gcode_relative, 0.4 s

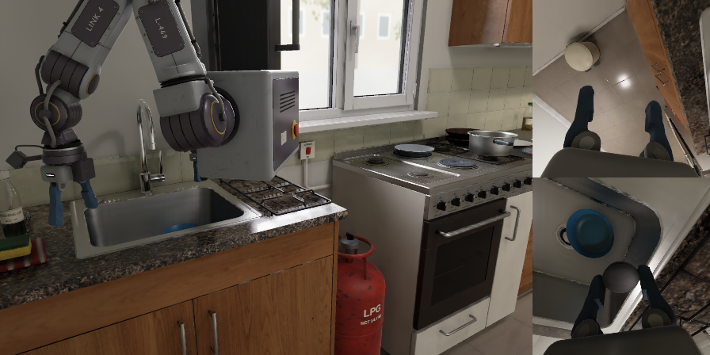R 334 -399 244, 0 0 -100, -17 -99 0, 44. L 254 297 379, 0 0 -100, 0 -100 0, 72. Base. Camera -252 809 616, 26 -93 -28, -96 -26 -2

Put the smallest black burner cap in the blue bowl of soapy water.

T1 G91 G1 X0.0 Y0.0 Z0.0 A0.0 B0.0 C0.0 S34.9
M100 (base) 6.8 32.9 4.6
